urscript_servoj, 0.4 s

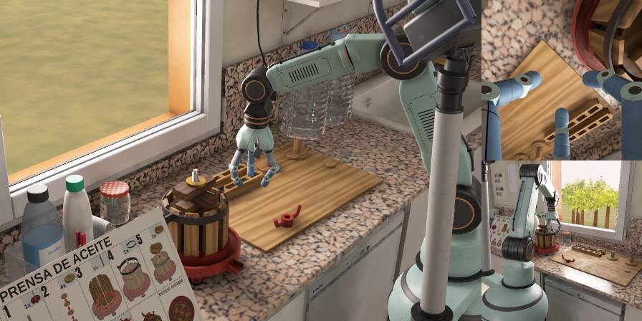R joints -22 16 96 -2 62 11, 450 181 216, 2 2 -100, 98 21 2, 54, tips 0 -35 146, 31 18 146, -30 18 147. Torso joints 306. Base. Camera -495 1439 1060, 55 -70 -45, -77 -63 4
servoj([-0.3844, 0.2709, 1.6807, -0.0330, 1.0769, 0.1847])
rq_move(157)
set_thumb([0.000, -0.035, 0.146])
set_index([0.031, 0.018, 0.146])
set_middle([-0.030, 0.018, 0.147])
set_torso([0.306])
set_base([0.000, 0.000, 0.0000])

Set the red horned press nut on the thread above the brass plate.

servoj([-0.2160, 0.2702, 1.8750, -0.0214, 0.8911, 0.2050])
set_index([0.030, 0.018, 0.146])
set_middle([-0.031, 0.018, 0.147])
